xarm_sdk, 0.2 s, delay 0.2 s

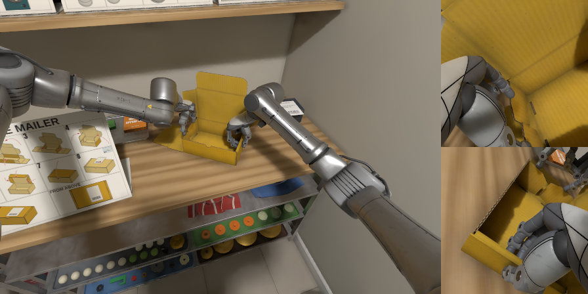R 703 -17 53, -3 -14 -99, 24 96 -15, 11, tips 16 36 133, 26 62 133, 6 64 131, -11 47 60. L 759 192 84, 0 1 -100, -98 19 1, 45, tips 12 -9 133, 17 -94 134, 6 -47 81, -11 -43 72. Base. Head 5 44. Camera 132 8 588, 71 6 -70, 9 -100 0
right.set_servo_cartesian([702.8, -16.5, 52.6, -171.6, 0.2, 166.0])
right.set_gripper_position(88)
right.move_thumb(16.3, 36.1, 132.7)
right.move_index(25.7, 62.4, 132.9)
right.move_middle(6.3, 63.6, 131.0)
right.move_ring(-10.6, 46.9, 60.4)
left.set_servo_cartesian([759.0, 191.7, 84.0, 179.7, 0.3, -100.8])
left.set_gripper_position(371)
left.move_thumb(11.8, -8.8, 132.8)
left.move_index(16.7, -93.7, 134.4)
left.move_middle(6.5, -46.8, 80.5)
left.move_ring(-10.9, -43.4, 71.7)
base.move(0.0, 0.0, 0.0)
head.move(5.1, 44.1)

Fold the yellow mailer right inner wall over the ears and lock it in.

right.set_servo_cartesian([702.8, -18.0, 41.7, -167.8, 0.0, 165.6])
right.set_gripper_position(0)
right.move_thumb(19.9, 71.0, 115.4)
right.move_index(22.6, 48.1, 127.3)
right.move_middle(6.0, 53.1, 127.5)
left.set_servo_cartesian([757.6, 194.7, 66.8, 179.7, 0.2, -100.7])
left.set_gripper_position(444)
left.move_thumb(10.9, -1.0, 132.8)
left.move_index(17.6, -95.9, 134.7)
left.move_middle(6.5, -46.8, 80.6)
left.move_ring(-10.9, -43.2, 71.4)
